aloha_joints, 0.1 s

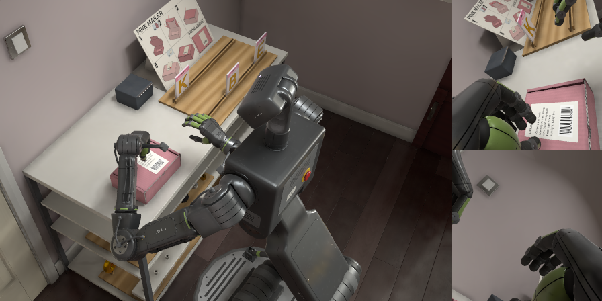R joints 16 40 -70 134 -71 -73 81, 407 -96 939, 91 4 -42, 42 6 91, 45, tips 15 17 124, 21 76 125, 4 77 125, -13 77 122, -28 79 109. L joints 46 34 -38 113 63 -78 -2, 467 76 926, 6 -10 -99, -55 83 -11, 17, tips 14 -31 123, 22 -63 126, 4 -62 125, -13 -63 121, -28 -63 109. Torso joints 381. Base. Camera -375 861 2221, 36 -56 -75, -82 -58 4
[0.806, 0.591, -0.671, 1.970, 1.103, -1.363, -0.027, 0.17, 0.014, -0.031, 0.123, 0.022, -0.063, 0.126, 0.004, -0.062, 0.125, -0.013, -0.063, 0.121, -0.028, -0.063, 0.109, 0.279, 0.694, -1.223, 2.347, -1.245, -1.271, 1.417, 0.47, 0.015, 0.017, 0.124, 0.021, 0.076, 0.125, 0.004, 0.077, 0.125, -0.013, 0.077, 0.122, -0.028, 0.079, 0.109, 0.381, 0.000, 0.000, 0.000]

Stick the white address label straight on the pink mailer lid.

[0.869, 0.595, -0.653, 1.986, 1.074, -1.447, 0.114, 0.27, 0.014, -0.026, 0.124, 0.022, -0.067, 0.126, 0.004, -0.067, 0.125, -0.013, -0.067, 0.121, -0.028, -0.070, 0.109, 0.279, 0.694, -1.224, 2.347, -1.245, -1.271, 1.416, 0.47, 0.015, 0.017, 0.124, 0.021, 0.077, 0.125, 0.004, 0.077, 0.125, -0.012, 0.077, 0.122, -0.028, 0.079, 0.109, 0.381, 0.000, 0.000, 0.000]
